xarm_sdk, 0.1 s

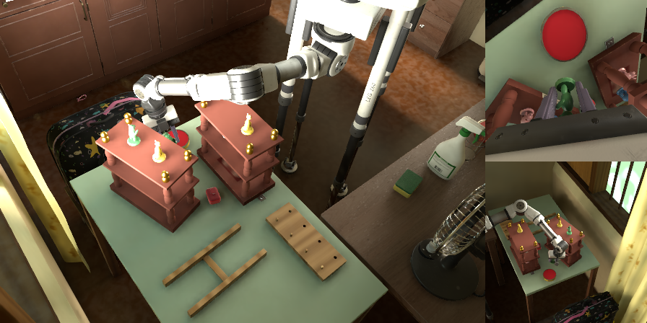R 604 -377 97, 1 33 -94, -77 61 21, 36. Base. Camera 1383 275 1276, -56 -26 -79, -49 87 5
arm.set_servo_cartesian([603.8, -376.6, 97.3, 167.7, 14.8, -131.7])
arm.set_gripper_position(278)
base.move(0.0, 0.0, 0.0)

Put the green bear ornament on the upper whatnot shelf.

arm.set_servo_cartesian([607.9, -395.3, 124.1, 170.5, 7.8, -149.7])
arm.set_gripper_position(0)
